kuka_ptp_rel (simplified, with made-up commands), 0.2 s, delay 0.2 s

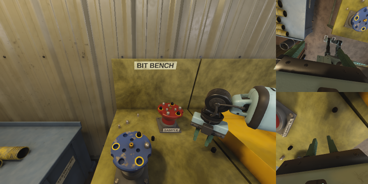R joints 142 52 -110 103 -79 83 -93, 518 -283 104, 1 0 -100, -62 -78 -1, 33. L joints 36 133 36 113 -33 100 -138, 314 296 384, 0 0 -100, 0 -100 0, 110. Torso joints 338. Base. Head 0 24. Camera 229 0 472, 91 0 -41, 0 -100 0

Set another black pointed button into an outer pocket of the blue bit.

R: PTP_REL {A1 -1.51, A2 2.71, A3 -0.88, A4 -3.31, A5 -1.23, A6 -1.00, A7 -5.79}
L: PTP_REL {A1 -0.04, A2 -0.01, A3 -0.02, A4 0.06, A5 -0.03, A6 -0.06, A7 0.01}
